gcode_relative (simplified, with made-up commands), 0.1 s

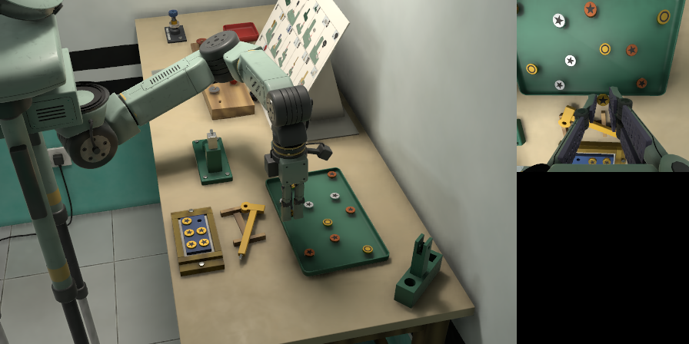R 597 -310 72, 2 0 -100, -6 -100 0, 20. Base. Camera 245 -1261 939, 23 76 -61, 95 -30 -2

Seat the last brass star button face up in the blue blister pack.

G91 G1 X-21.5 Y9.3 Z-0.9 A0.0 B0.0 C0.0 S16.4
